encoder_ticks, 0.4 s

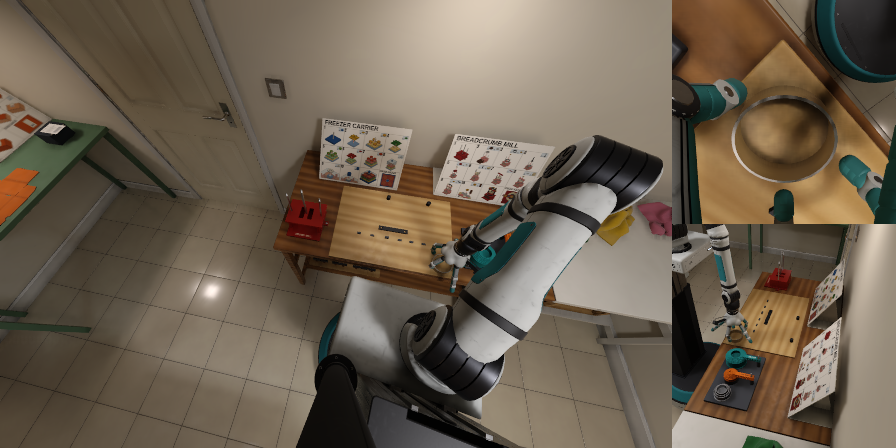R joints 20 52 120 0 8 -110, 435 -138 44, 0 0 -100, 1 100 0, 95, tips 0 -55 146, 113 -36 129, 33 44 146, -33 45 147, -113 -37 129. Torso joints 886. Base. Camera 4 206 963, 45 15 -88, 31 -95 0
2278,2638,3411,2047,2143,798,95,0,-55,146,113,-36,129,33,44,146,-33,45,147,-113,-37,129,886,0,0,2048

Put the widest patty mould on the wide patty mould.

2279,2665,3397,2047,2129,798,95,0,-55,147,113,-36,129,32,44,147,-32,45,146,-113,-37,130,886,0,0,2048
